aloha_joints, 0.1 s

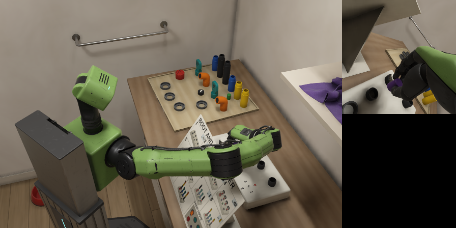R joints -25 119 89 64 61, 469 -346 140, 26 25 -93, 4 96 27, 14, tips 15 31 124, 24 60 125, 6 61 125, -10 43 56. Torso joints 540. Base. Camera -443 -782 1187, 57 48 -67, 64 -77 -2
[-0.429, 2.076, 1.554, 1.119, 1.060, 0.15, 0.015, 0.031, 0.124, 0.024, 0.060, 0.125, 0.006, 0.061, 0.125, -0.010, 0.043, 0.056, 0.540, 0.000, 0.000, 0.000]

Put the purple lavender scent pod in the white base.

[-0.488, 2.126, 1.532, 1.174, 0.985, 0.00, 0.016, 0.041, 0.121, 0.023, 0.054, 0.123, 0.006, 0.057, 0.124, -0.010, 0.043, 0.056, 0.540, 0.000, 0.000, 0.000]
